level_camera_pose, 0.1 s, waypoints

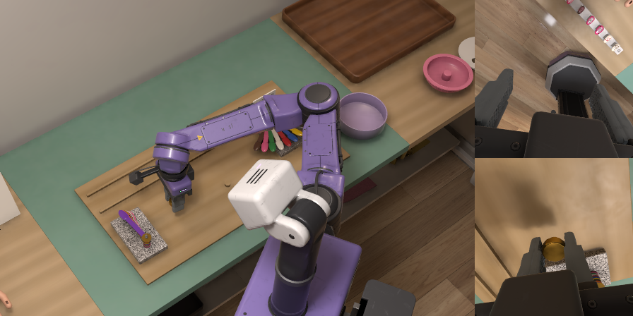R -84 1581 1053, 0 100 0, 48 0 -88, 26. L -396 1329 543, 0 100 0, 37 0 93, 94. Base. Camera 1655, 3 80 60, 100 -4 0
R479895513500600500548500412026 L401832386500600500537500593094 B500500500

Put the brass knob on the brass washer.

R473893505500600500597500475000 L401832385 B499500500
